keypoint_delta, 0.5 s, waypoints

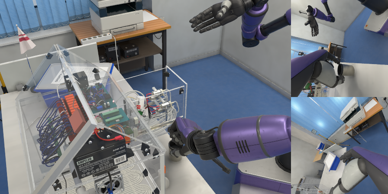R 315 606 1583, -72 15 -68, -58 41 71, 168, tips 26 -19 216, 37 182 218, 7 183 219, -22 184 213, -49 181 180. L 91 959 924, -53 81 25, -29 11 -95, 27, tips 27 -69 217, 37 -174 220, 10 -71 112, -17 -66 103, -37 -66 95. Camera 1050, -3 58 81, 100 4 0

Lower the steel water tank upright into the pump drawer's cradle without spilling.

R500500500500500501500500500t500500500 L497508502497498495499497504t500500500i500500500m500500500r500500499l501500501
